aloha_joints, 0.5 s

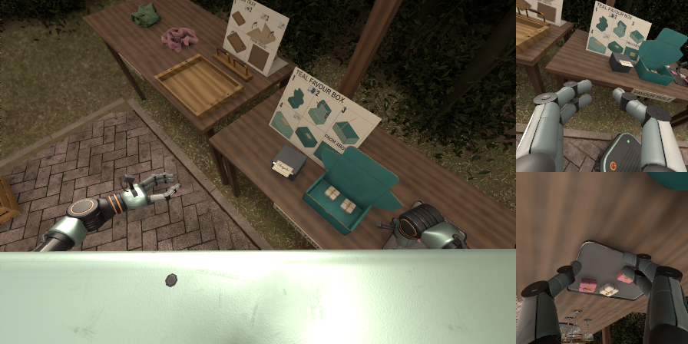R joints -37 51 111 26 -75 41, 238 -485 85, -4 -28 -96, 95 -32 6, 59, tips 0 -38 145, 12 37 147, -12 37 147. L joints -30 49 100 129 -40 3, 406 287 206, 57 -74 -36, -71 -67 24, 30, tips 0 24 146, 12 -23 147, -12 -23 147. Torso joints 862. Base. Camera 115 0 825, 47 0 -88, -1 -100 0
[-0.527, 0.854, 1.751, 2.256, -0.702, 0.059, 0.24, 0.000, 0.024, 0.146, 0.012, -0.023, 0.147, -0.012, -0.023, 0.147, -0.651, 0.883, 1.940, 0.457, -1.312, 0.724, 0.46, 0.000, -0.038, 0.145, 0.012, 0.037, 0.147, -0.012, 0.037, 0.147, 0.862, 0.000, 0.000, 0.000]

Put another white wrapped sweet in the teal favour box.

[-0.527, 0.854, 1.752, 2.255, -0.701, 0.060, 0.24, 0.000, 0.024, 0.146, 0.012, -0.023, 0.147, -0.012, -0.023, 0.147, -0.519, 1.050, 1.437, 0.879, -1.213, 0.904, 0.46, 0.000, -0.038, 0.145, 0.012, 0.037, 0.147, -0.012, 0.038, 0.147, 0.862, 0.000, 0.000, 0.000]
